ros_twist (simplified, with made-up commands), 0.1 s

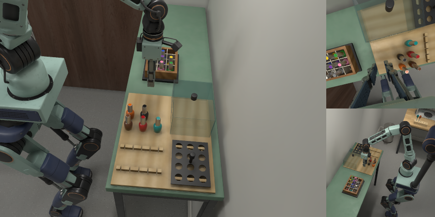R 451 69 130, 1 1 -100, 0 -100 -1, 27. Camera 482 -634 779, 2 65 -76, 100 5 7

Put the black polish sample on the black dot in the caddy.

twist: {linear: {x: -0.040, y: -0.203, z: -0.019}, angular: {x: 0.00, y: 0.00, z: 0.00}}
gripper: {position: 0.027}
